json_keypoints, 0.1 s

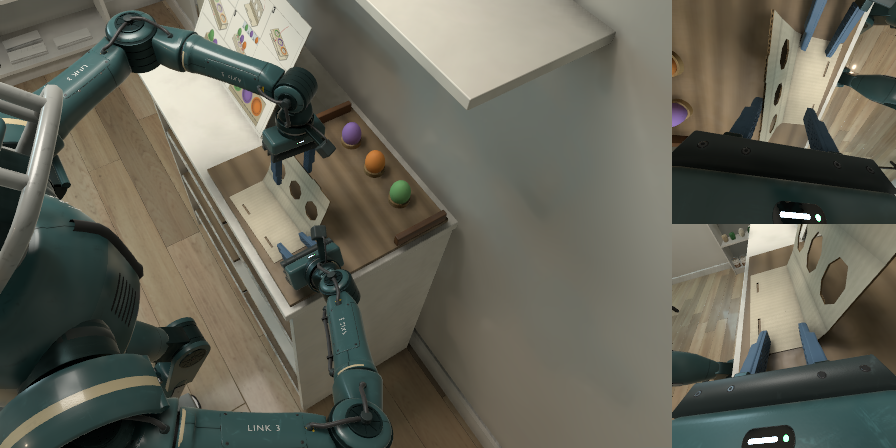R 441 55 29, 1 88 -48, 100 0 1, 41. L 496 144 138, -9 -2 -100, -100 1 9, 59. Base. Camera 205 -461 984, 30 45 -84, 85 -52 2
{"right": {"points": [440.6, -50.4, 87.1, 411.0, 54.7, 29.0, 471.5, 54.5, 29.3]}, "left": {"points": [506.9, 145.7, 257.8, 456.9, 144.0, 141.8, 535.1, 143.3, 134.8]}, "base": [0.0, 0.0, 0.000]}

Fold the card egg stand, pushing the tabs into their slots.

{"right": {"points": [439.6, -51.0, 81.4, 409.9, 53.1, 21.3, 470.4, 52.9, 21.6]}, "left": {"points": [501.6, 147.6, 253.7, 467.1, 145.5, 136.0, 518.3, 146.4, 132.2]}, "base": [0.0, 0.1, 0.000]}
